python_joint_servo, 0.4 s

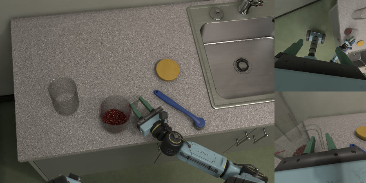R joints -26 22 15 114 -40 -31 -112, 386 -512 1002, 83 -54 -18, -55 -84 0, 35. L joints 145 -11 -127 46 -22 103 -135, 420 -41 1467, 0 0 -100, 0 -100 0, 110. Torso joints 436. Camera 318 -11 2311, 6 -38 -92, -93 -35 9
right.servo_j([-0.447, 0.377, 0.266, 1.985, -0.704, -0.542, -1.947])
right.gripper.move(0.035)
left.servo_j([2.534, -0.194, -2.221, 0.796, -0.377, 1.799, -2.348])
left.gripper.move(0.110)
torso.move(0.436)

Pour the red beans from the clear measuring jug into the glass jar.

right.servo_j([-0.400, 0.402, 0.257, 1.931, -0.691, -0.535, -1.944])
